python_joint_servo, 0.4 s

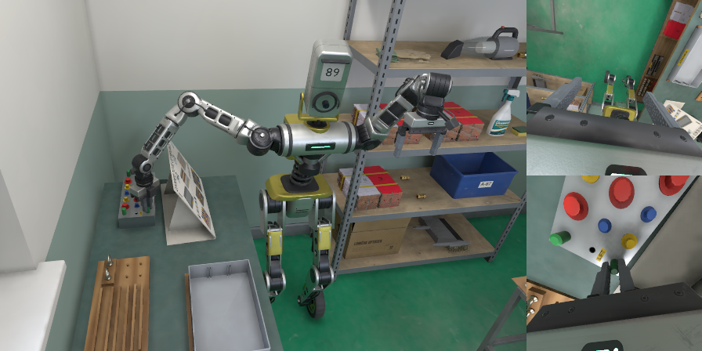R joints 53 128 -109 88 123 -46 78, 11 -660 80, 0 -1 -100, -70 71 -1, 15. L joints 152 13 -134 55 -30 110 -152, 437 161 545, 0 0 -100, 0 -100 0, 110. Torso joints 432. Base. Camera 1326 -538 1109, -80 21 -56, 21 97 7
right.servo_j([0.930, 2.236, -1.906, 1.537, 2.148, -0.796, 1.353])
right.gripper.move(0.015)
left.servo_j([2.657, 0.228, -2.347, 0.960, -0.527, 1.922, -2.654])
left.gripper.move(0.110)
torso.move(0.432)
base.move(0.000, 0.000, 0.000)

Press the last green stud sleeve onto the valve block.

right.servo_j([0.920, 2.250, -1.889, 1.550, 2.146, -0.805, 1.357])
right.gripper.move(0.000)
left.servo_j([2.658, 0.232, -2.347, 0.963, -0.528, 1.921, -2.655])
